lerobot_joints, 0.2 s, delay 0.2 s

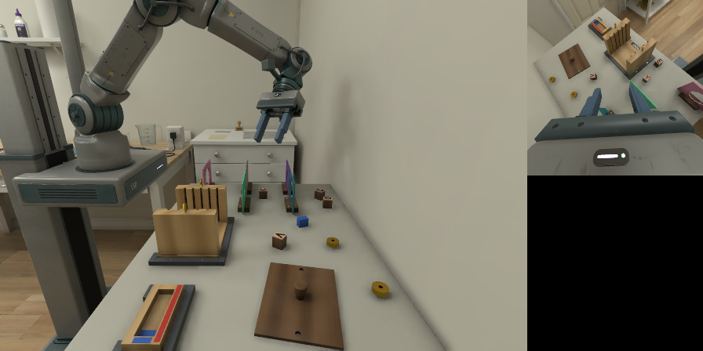R joints 22 41 29 83 -50 91 -34, 571 -159 201, -32 -56 -77, -81 58 -8, 50. Torso joints 529. Base. Camera 564 -781 316, -1 95 -32, 100 1 1
{"j1.pos": 21.8, "j2.pos": 40.6, "j3.pos": 28.9, "j4.pos": 82.8, "j5.pos": -50.1, "j6.pos": 90.6, "j7.pos": -34.3, "grip.pos": 46, "t1.pos": 528.9, "forward.pos": 0.0, "left.pos": 0.0, "turn_left.pos": 0.0}

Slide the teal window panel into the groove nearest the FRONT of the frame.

{"j1.pos": 17.7, "j2.pos": 43.2, "j3.pos": 27.9, "j4.pos": 86.7, "j5.pos": -67.2, "j6.pos": 80.9, "j7.pos": -48.3, "grip.pos": 46, "t1.pos": 528.9, "forward.pos": -0.1, "left.pos": 0.0, "turn_left.pos": 0.0}
